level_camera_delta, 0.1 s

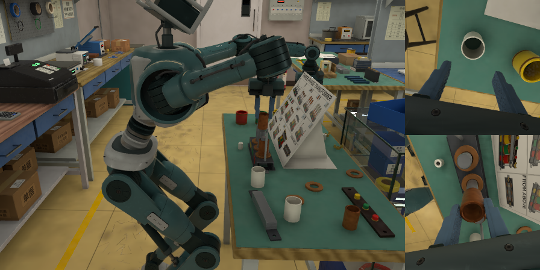R 210 369 1102, -1 100 0, 100 1 -2, 34. L 466 423 1472, 0 100 0, -100 0 2, 62. Base. Camera 525, 0 37 93, 100 0 0

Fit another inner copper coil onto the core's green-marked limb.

R499514499500500500496 L500500500
